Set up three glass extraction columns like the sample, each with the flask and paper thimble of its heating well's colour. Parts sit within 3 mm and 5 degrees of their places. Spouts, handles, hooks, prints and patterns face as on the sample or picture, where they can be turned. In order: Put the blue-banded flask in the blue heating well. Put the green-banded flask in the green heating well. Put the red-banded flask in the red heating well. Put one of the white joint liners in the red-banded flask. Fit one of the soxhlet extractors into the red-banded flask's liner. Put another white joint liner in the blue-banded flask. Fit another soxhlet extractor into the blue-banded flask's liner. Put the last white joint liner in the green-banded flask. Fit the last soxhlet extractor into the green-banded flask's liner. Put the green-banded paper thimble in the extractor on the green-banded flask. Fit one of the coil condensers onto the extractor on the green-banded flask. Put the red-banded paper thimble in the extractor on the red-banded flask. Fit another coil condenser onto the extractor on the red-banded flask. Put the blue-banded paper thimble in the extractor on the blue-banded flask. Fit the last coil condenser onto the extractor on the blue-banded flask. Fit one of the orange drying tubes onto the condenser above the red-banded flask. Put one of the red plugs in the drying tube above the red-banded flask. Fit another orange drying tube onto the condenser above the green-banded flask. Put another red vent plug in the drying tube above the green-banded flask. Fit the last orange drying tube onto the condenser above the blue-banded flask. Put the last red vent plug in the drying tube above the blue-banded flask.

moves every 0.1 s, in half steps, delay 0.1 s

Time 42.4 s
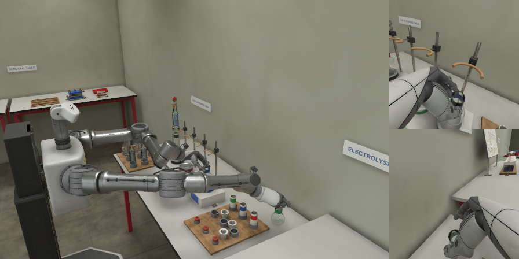C520 R592703546547571553575500433044t512509634i516592636m507547580r489543572e473647499 L509686602566571476467499406028t515473634i527429636m507429635r489453560e415657661

hold
hold
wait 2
R495494502
R492492503
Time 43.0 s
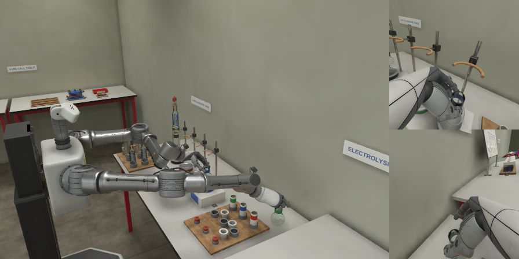C520 R592703546547571553575500433044t512509634i516592636m507547580r489543572e473647500 L509687602566571476466500406028t515473634i527429636m507429635r489453560e415657661

hold
hold
hold
R496512498t500502500i500499500 L496504500501500498500
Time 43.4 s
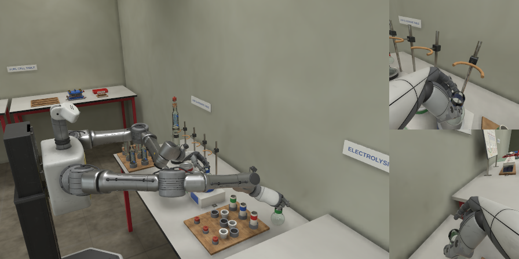C520 R592702546547571553575500433044t512509634i516592636m507547580r489543572e472646499 L509687602566571476466500406028t515473634i527429636m507429635r489453560e415657661

R498524495t501506500i500495500 L493514501
R500532496500502500500t501509500i500492499 L495522502e499532497
R498532499t502510500i500490499 L497526501e498546495
R495526502t501508500i500490500 L497528501
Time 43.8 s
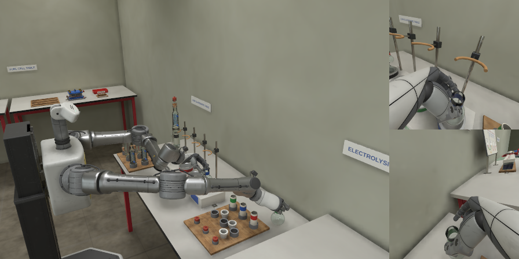C520 R592708545547571553574500433034t513516634i516586635m507547580r489543572e473649500 L508690602567571476466500406028t515473634i527429636m507429635r489453560e415660661

R496514500t501507500i500490500 L497528501
R496504500t501507500i500489500 L497522501
Rt501508500i500490500 L497516501e498528495
Rt501509500i500496500 L497508501
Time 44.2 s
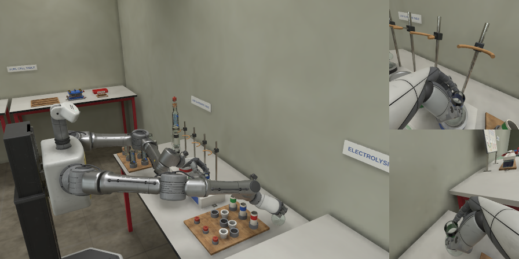C520 R592712545547571552574500433019t514525634i516573635m507547580r489543572e473652501 L509696603567571476466500406028t515473634i527429636m507429635r489453560e414666661

Rt500502499i501497499r500500499
Rt500508498i502489497m500500497r500500497
Rt501514496i503482495
Rt501516496i502483495m500500496r500500497
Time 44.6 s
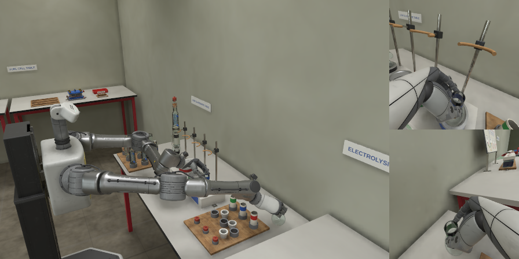C520 R592712545547571552574500433017t515526634i517572635m507547579r489543570e473652501 L508697602567570476466500406028t515473634i527429636m507429635r489453560e414669660

R495496502t501519495i502482494m500500497r500500497
Rt501519495m500500497r500500497
Rt501518496i502482495m500500497r500501497
Rt501519495m500500497r500501497 L497500501502500501500t502485496i498508498m500506498
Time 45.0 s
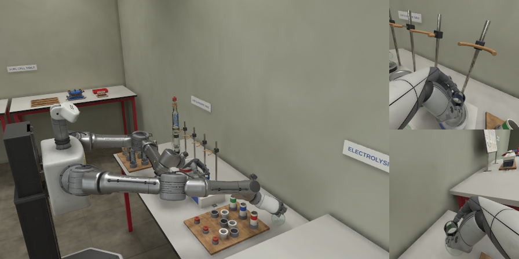C520 R592712545547571552574500433016t515526634i517571635m507547575r489543566e473652501 L508697603567570476466500406028t515473634i527429636m507429635r489453560e414669660

R496490500t502519495m500500497r500501497 Lt501495499i499503499m500502499
R495480502t502519495m500500497r500501497 Lt500501500i500499500m500499500
R492464503t501518495m500500497 L497498501
R487452505t501518495m500501497r500501498 L497496501t500501500m500499500
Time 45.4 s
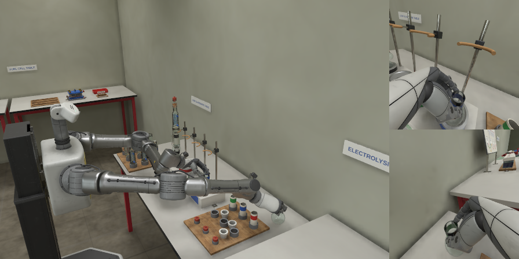C520 R592709545547571552574500433016t515527634i516571635m507547571r489545562e473651501 L509697603567571477466501406031t514474634i526427636m507428635r489453560e414669660

R471444515t501518495r500501499 L497486501i500499500
R453442524t501518495r500501499 L497472501t500502500i500497500m500497500
R441442529t501518495m500501499 L497458501t499506500i500492500m500493500r500501503
R435448533t501518495 L495452502t499508500i500491500m500490500r500503506
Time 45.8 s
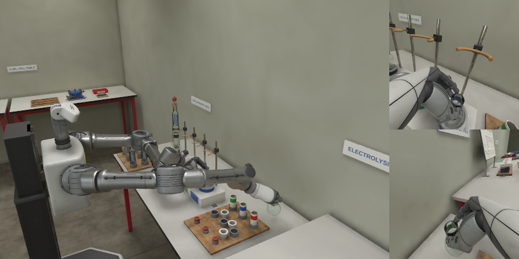C520 R585698549548570552574500433017t515527634i516571635m507548568r489546560e471641496 L509693603567571477466501406035t514476634i526425636m507426635r489453560e414668660

R432454536t501518495e485452486 L485462508500498500500t498509500i499490500m500489500r500503507
R429458537t501518495 L470478517502496501500t498510500i499490500m500489500r500502507e494490517
R428462539t501518495 L449490531501492503500t499509500i499491500m500491500e488496530
R426464538t501518495 L430500544500492504500t499505500m500494500r500500503e477506547
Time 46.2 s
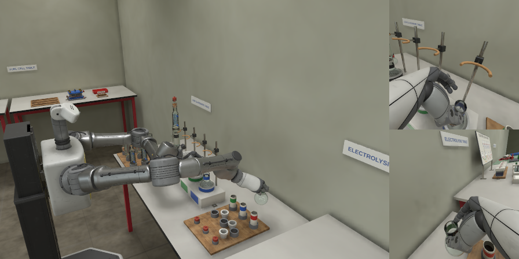C520 R569688557548570552574500433017t515527634i516571635m507549567r489546560e466628490 L502687606567572479469501405063t512489634i525410636m507410635r489457570e413664665

R425468540t501518495 L418508551500492504500e467518560
R425470540t501518495 L412512558500492504500e465516559
R424474539t501518495 L411512561502494505500
R423476536t501518495 L411510564502494505500
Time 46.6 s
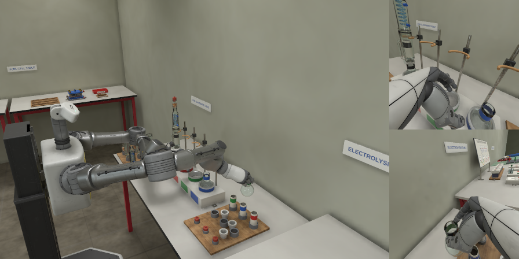C520 R556682564548570552574500433017t515527634i516571635m507549567r489546560e464623488 L486689617566573483474500403067t512491634i525408636m507407635r489456571e407666675

R422476538t501518495 L415506566502494505500e448514566
R422476538t501518495 L416502568501496507500e443506568
R421478535t500518495i503481494 L419498572e436502569
R419480534t500518495 L422496575502500505500e425500573
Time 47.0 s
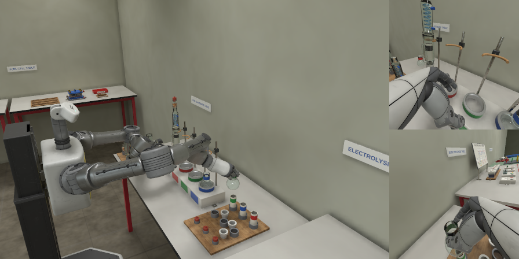C520 R539677572548570552574500433017t515527634i516571635m507549567r489546560e462618488 L468690631564575485477500403067t512491634i525408636m507407635r489456571e396669689

R420480532t500518495 L426492580501502507500e416494573
R420478532t500518495 L431490584e409486569
R420478532t500518496 L438490588502502505500e397480570
R421476535t500518496 L444488593502504505500e387478563
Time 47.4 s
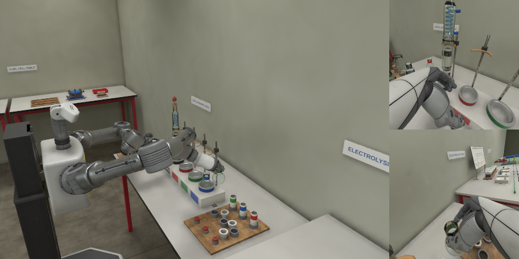C520 R520673579548570552574500433017t515526634i516571635m507549567r489546560e460612490 L451688651561578485475500403067t512491634i525408636m507407635r489456571e372666708

R423478536t500518495 L455488598502506505500e379476557
R423480540t500519495 L467492602502506505500e377470547
R426484547t500519495 L479496603502508505500e386470534
R432492554t500519495 L491498607501508503500e393474524
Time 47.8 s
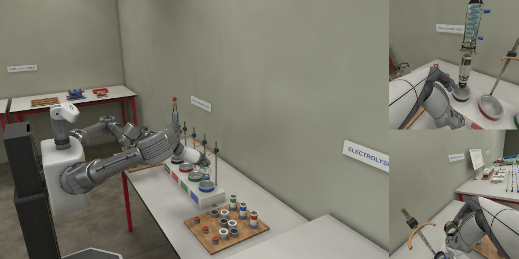C520 R506669587548570553574500433018t515526634i516571635m507549567r489546560e460609495 L444686671557580483471500404067t512491634i525408636m507407635r489456571e352662717

R445502564t500519495 L502502607501508503500e413478516
R456508572t500519495 L509504606501508503500e429480508
R471518575t500519495 L513508606501508503500e445484504
R481524575t500519495 L519506604503508504500
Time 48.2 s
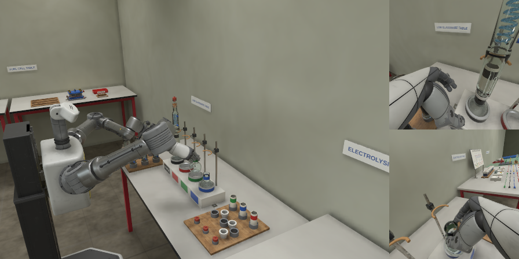C520 R495670601548571552574500433018t515526634i516571635m507549567r489546560e462606511 L445688694553582479464499407067t512491634i525408636m507407635r489456571e332656721

R492530576t500519495 L521508603503508504500
R498532574t500519495 L524510603502508501500
R502534570t500518495 L527512602502510501500
R505536563t500519495 L527512602504510502500
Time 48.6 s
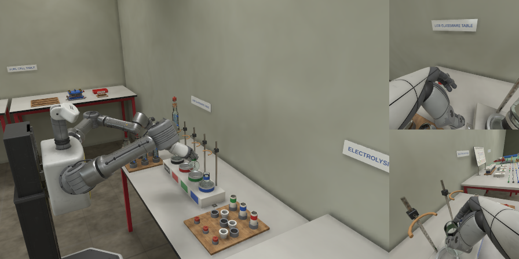C520 R493677618548571552574500432018t515526634i516571635m507549567r489546560e464610530 L450690717550584476458499409067t512491634i525408636m507407635r489456571e325654721

R505536549t500519495 L527514600504510502500e522502500
R504532533t500518495 L527516600503510504500
R504524515t500518495 L528518598503510504500
R501516503t500519495 L528522594504510502500
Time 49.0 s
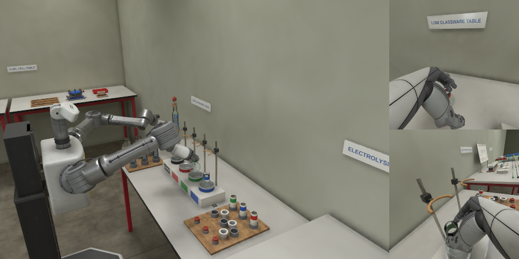C520 R495685628548571552574500433018t515526634i516571635m507549567r489546560e465616543 L455694740545585473450499413067t512491634i525408636m507407635r489456571e329654721

R499506497t500519495 L525524581504508502500
R499500497500498500500t500518495 L520528565504508502500
R499498497t500518495 L513528537504506502500
Rt500518495 L506524512
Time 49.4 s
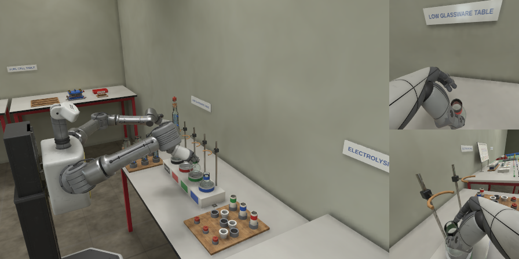C520 R495686629547571552574500433018t515526634i516571635m507549567r489546560e466617544 L460699757542586471444500417067t512491634i525408636m507407635r489456571e338657720

Rt500519495 L503514499
Rt500519495
Rt500518495 L500500496
Rt500518495
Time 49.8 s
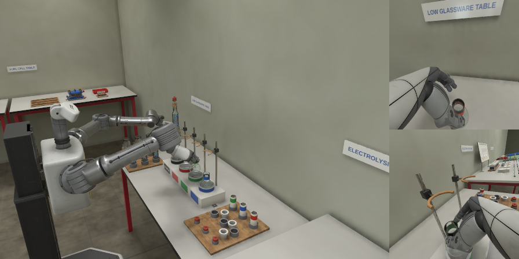C520 R495686629547571552574500433018t515526634i516571635m507549567r489546560e466617544 L460702757541587472443500418067t512491634i525408636m507407635r489456571e340658720

Rt500518495
Rt500518495
R500498496t499518495 L500496496
R501500494t499518496 L501494494
Rt499518496
Rt499518495
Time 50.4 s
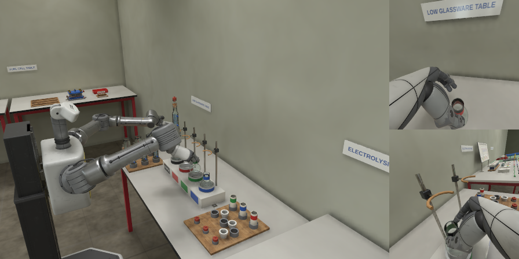C520 R495686628547571552574500433018t515526634i516571635m507549567r489546560e466617543 L460702757541587472444500417067t512491634i525408636m507407635r489456571e340658720

Rt499519495 L499498497
Rt499519495
R499500497t499519495 L499500497t500499500i500501500m500502500
R498506499t499519495 L502512496t501496500i500504500m500506500
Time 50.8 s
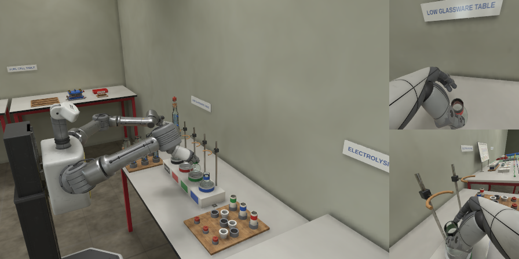C520 R495687628547571552574500433018t515526634i516571635m507549567r489546560e466617543 L460702757541587472444500417067t512491634i525408636m507407635r489456571e340659720

R498514499t499519495 L504526497500502500500t501492500i500508500m500509500
R500522500t499519495 L502534496t502490500i500510500m500510500
R498526499t499519495 L500532496t502490500i500510500m500510500
R497528496t499519495 L499524497t502490500i500510500m500511500
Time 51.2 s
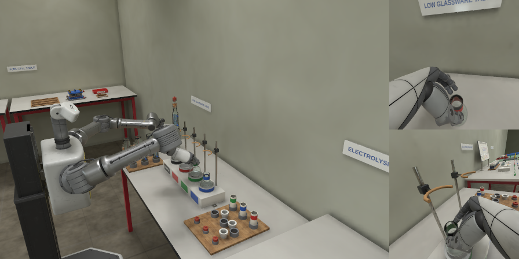C520 R495691629547571552574500433018t515526634i516571635m507549567r489546560e466619544 L461709757541587471443500418048t513482634i525417636m507418636r489456571e341661720

R499528497t499519495 L499514497t502490500i500511500m500511500
R499522497t499519495 Lt502490500i500507500m500505500
R499516497t499519495 Lt500498500i500507500m500501500
Rt499519495 Lt500496499i500504499m500503499
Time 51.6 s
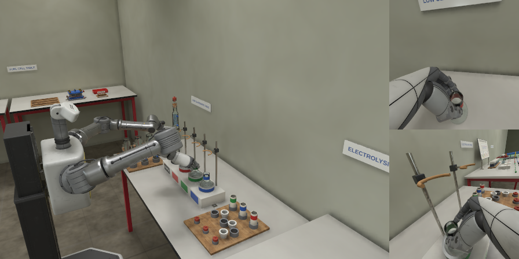C520 R495696629547571552574500433018t515526634i516571635m507549567r489546560e467623546 L461711757541587471443500418030t515473635i526427636m507427636r489456571e341663720

Rt499518495 Lt501489497i499507498m500508497r500500498
Rt499518495 Lt501483495i499508497m499509496r500500497
Rt499518495 Lt501487497i499506498m499506498r500500497
Rt499518495 Lt501487497r500500497
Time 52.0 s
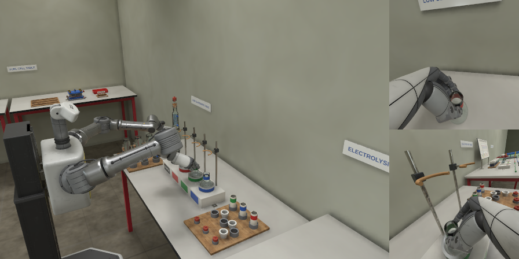C520 R495697628547571552574500433017t515526634i516571635m507549567r489546560e467624546 L461712757541587471443500418028t515473634i526428636m507429635r489456569e341663720

Rt499518495 Lt501487497r500500497
Rt499518495 Lt501487497i499507498r500500497
Rt499518495 Lt501487497r500499497
Rt499513497i502487496 L499496497t501487497r500499497
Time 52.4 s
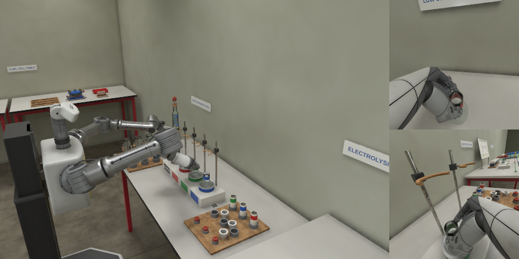C520 R495697628547571552574500433017t515526634i516571635m507549567r489546560e467624546 L461712757541587471443500418028t515473634i526428635m506429635r489456565e341663720

Rt500504499i501496499 L499484497t501487497r500499497e509492500
Rt500499500i500501500 L498472495500498500500t501487497e506486501
R499498497 L495460482500494500500t501487497r500499498e496482503
R499494497t500499500 L493456463500492500500t501487497
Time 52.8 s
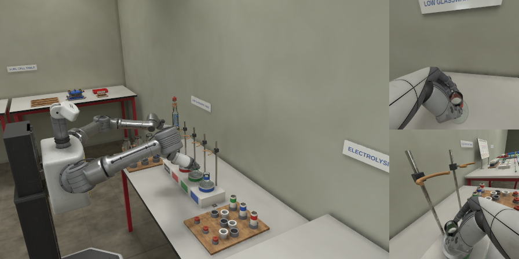C520 R495697629547571552574500433020t514525634i516573635m507549567r489546560e467623546 L461708756541587472444500417028t515473634i526428635m506429635r489455561e341661720

R499484497t500499500i500500499 L489454435500488500500t501486497r500498499
R499472497t499497500i500503500 L484454413500486500500t501484496i499508498m500507498
R497458496t499493500i500509500m500499504r500499504 L480460399500484500500t501482495i499509497m500508497
R498450495t498491500i500512500m500499506r500499506 L480462395500484500500t501482495
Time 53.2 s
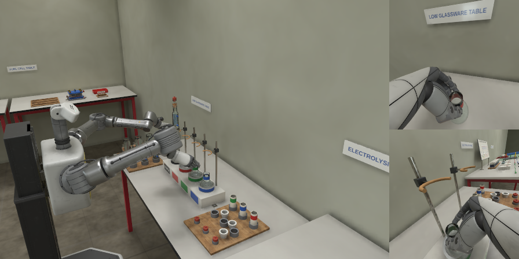C520 R495693629547571552574500433023t514523634i516575635m507549568r489546560e467622545 L458699742544587476452500412028t515473634i526428635m506429635r489453560e334658721

R498456481500504500500t498490500i500512500m500500506r500499506 L478466394500486500500t501482495
R499468462500508500500t498491500i500509500m500500507r500499506 L476468393499486502500t501482495e502486501
R500478436500512500500t499495500m500500506r500499505 L472468393499484502500t501482495
R502488412499514502500t500499500m500499505 L469466394499482502500t501482495
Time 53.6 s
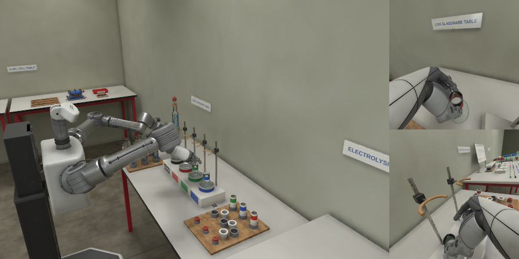C520 R495685623549571550572500430042t512511634i516590635m507548576r489544569e466617541 L453692719547586482464501407028t515473634i526428635m506429635r489453560e332655721

R507498401498514504500r500499502e504486436 L467470393499482502500t501482495
R515508399496514503500 L470472392499482502500t501482495
R525518401497514501500 L474478392499482502500t501482495
R534528406497514501500 L482480389498480504500t501482495
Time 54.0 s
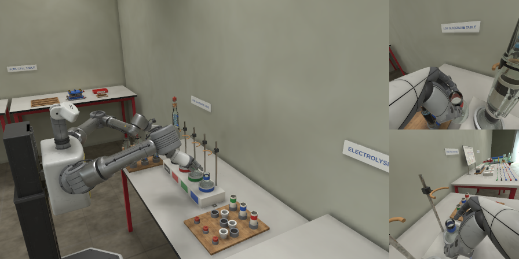C520 R498685602553572544564500423042t512511634i516591635m507547580r489543571e467614526 L446685697550586490478501402028t515473634i526428635m506429635r489453560e337654721

R541534411498512504500 L494484388498480504500t500482495i498509498
R545538415498512504500 L507488388499480502500t500482495
R547542416497512501500e501516470 L524490390499480502500t500482495e633480451
R550542420497512501500e501524452 L545492397501482503500t500483495e630452438
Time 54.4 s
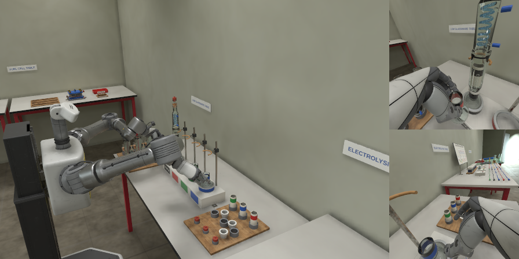C520 R507693582555574538557500418042t512511634i516591635m507547580r489543571e468618512 L446683674551586496493500400028t515473634i525428635m506429635r489453560e358656716

R551542422498512504500e503536448 L568492419501486503500t500483495e616458434
R554546424498512504500e502534454 L587496440499490502500t500483495e597458433
R556542429499512502500e501528465 L598498463499492502500t500482496e578460440
R554544435499510502500e502530472 L597500482t500482496e562482445
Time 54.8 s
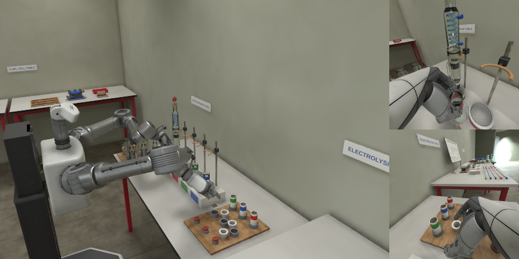C520 R521705564557576532548500412042t512511634i516591635m507547580r489543571e468624499 L465682658550587503505501400028t515473634i525428635m506429635r489453560e387644698

R548546446499510502500e505530485 L585506494t500482496e546502460
R537544460497508501500 L566512501499500497500t500482495e531512473
R518534480 L539516503t500482495e519516483
R503522493500502500500 L513516504t500482495e507514495
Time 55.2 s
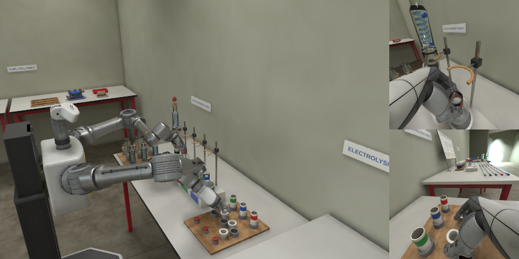C520 R530715554558577528544500410042t512511634i516591635m507547580r489543571e469630496 L480684657549587503506500400028t515473634i525428635m506429635r489453560e394645691

R496510498 L501510503t500482495
Lt500482495
Lt500482495
Lt500482495
Lt499482495
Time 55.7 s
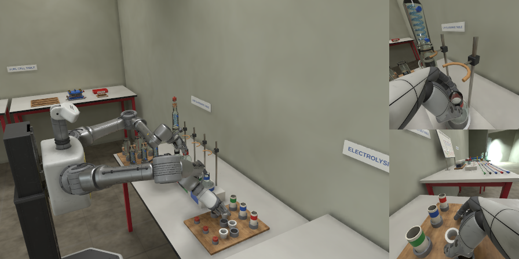C520 R530716554558577528543500410042t512511634i516591635m507547580r489543571e469631497 L481686657550587503505500400028t515473634i525428635m506429635r489453560e395646691

Lt499482495
R498496504 L496498505t499482495
R497494505 L495500506t499482495
Lt499482495
Lt499482495
Lt499482495
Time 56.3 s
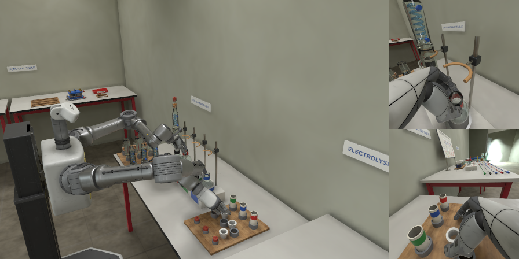C520 R529716555558577528543500410042t512511634i516591635m507547580r489543571e469631497 L481686658550587503505500400028t515473634i525428635m506429635r489453560e394646692

Lt499482495
R498502499t500501500i500497500 L496498498t499482495
R499514497t500504500i500493500 L497502496t499482495
R499522497499502497500t501508500i500490500 L497506496t499482495
R499522497t501509500i500489500 L498510499t499482495
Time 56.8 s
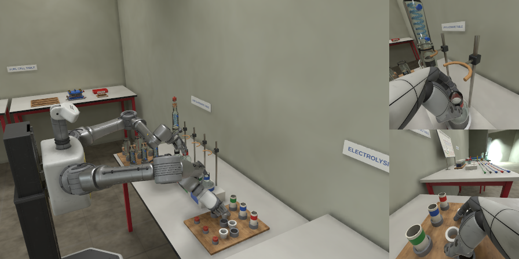C520 R530718554558577528543500410037t512513634i516586635m507547580r489543571e469631497 L480687657550587503505500400028t515473634i525428635m506429635r489453560e394646692

R498516499500500500500t501508500i500489500 L498514499t499482495
Rt501507500i500490500 L498520499t499483495
Rt501507500i500496500 L497524501t498483495
Rt499499500 L496526503t498482495
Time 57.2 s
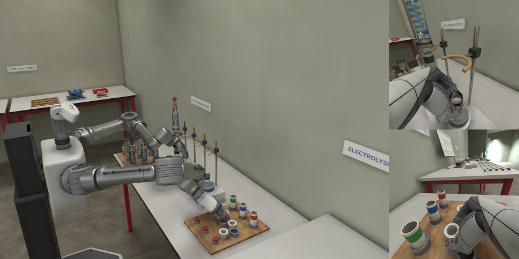C520 R530721554558576527543500410022t514522634i516574636m507547580r489543571e470634498 L481692657550587503505500400028t515473634i525428635m506429635r489453560e395650692

Rt500505499i502492498m500500499r500500498 L497526501t498482495
Rt500512497i502484496m500500496r500500497 L498520499t498482495
Rt501517496i502483495r500500497 L497512501t498482495
Rt501517496m500500497r500500497 Lt498482495
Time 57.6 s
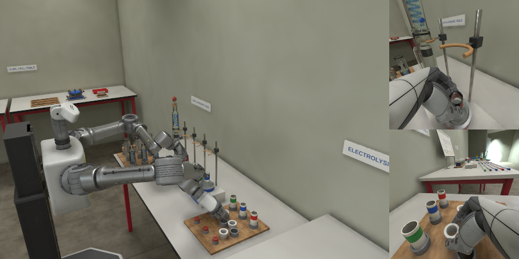C520 R530721554558576527543500410021t514522634i517572635m507547577r489543569e470634498 L481696657550587503505500400028t515473634i525428635m506429635r489453560e395652692

Rt501519496i502482495m500500497r500500497 L496500500t498482495
Rt502519496i503482495m500500497r500500497 Lt498482495
R497498501t501519496m500500497r500501497 Lt498482495
Rt501519496m500500497r500501497 Lt498482495
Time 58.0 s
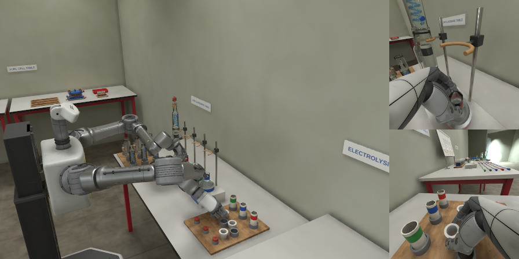C520 R530721554558576527543500410021t514523634i516572635m507547573r489543565e470634498 L480697657550587503505500400028t515473634i525428635m506429635r489453560e395653692

Rt501519496m500500497r500501497 Lt498485496i499508498m500507498
R497492501t501519496m500500497r500501497 Lt499494499i500503499m500503499
R497484501t501519496m500501497 Lt500501500i500499500m500499500
R497470501t501519496r500501499
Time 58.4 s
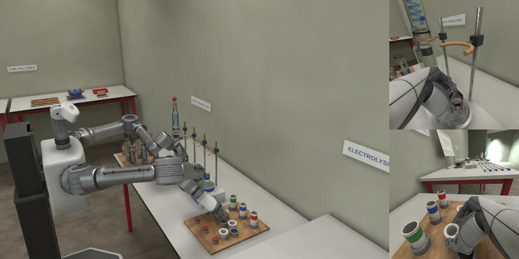C520 R530721554558576527543500410021t514523634i517572635m507547570r489545561e470634498 L480697657550587503505500400029t515474634i526428635m506429635r489453560e395653692

R497460501t502519496r500502499 L497496501i500499500m500499500
R494454504t502519496 L497488501t500501500i500499500m500499500e500486500
R489450508500498500500t502519496 L498476499t500502500i500498500m500498500e500480500
R477448520t502519496 L498460499t499506500i500494500m500493500r500501502
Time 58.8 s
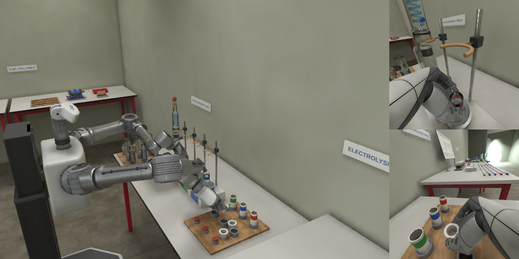C520 R529712555558576528543500410021t514523634i517572635m507548568r489547560e469630496 L480695657550587503505500400033t514475634i525426635m506427635r489453560e395652692

R463448531500496500500t502519496 L497450501t499508500i500491500m500490500r500503506
R453450542t502519496 L487458500499508502500t498510500i500489500m500488500r500503507
R450452549500496500500t502519496 L471472495500518504500t498510500i500489500m500489500r500502507
R447456554500494500500t502519496e501474540 L452486490499526506500t498510500i500490500m500490500r500501505
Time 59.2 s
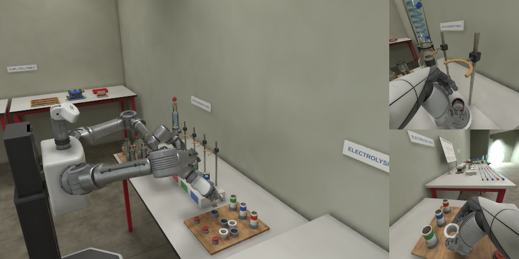C520 R521702562557576529545500411021t514523634i517572635m507548568r489547560e467624497 L479687656549587501501500400054t513485634i525415636m506415635r489456567e393647693

R446462556t502519496 L433496488500530509500t499505500
R446464556500496500500t502519496 L425500490501534512500r500500502
R450466558500494500500t502519496 L425502495501536512500e438490546
R450470562500494500500 L428502503502536510500e432488545
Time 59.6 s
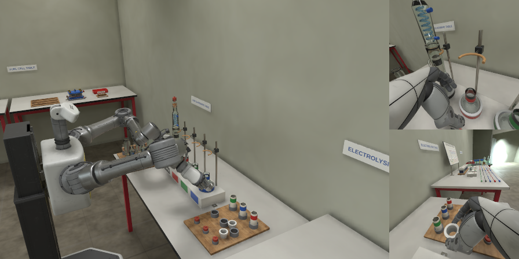C520 R510693574556576531549500413021t514523634i517572635m507548568r489547560e467618505 L465686654542590490477500403068t512492634i526407636m507407635r489457571e384645701

R453472566500496500500 L430502513502534510500e426490544
R456476568500496500500 L438500523503534508500
R456480568500494500500 L444496533505536509500
R457482570500494500500 L452494544505536509500
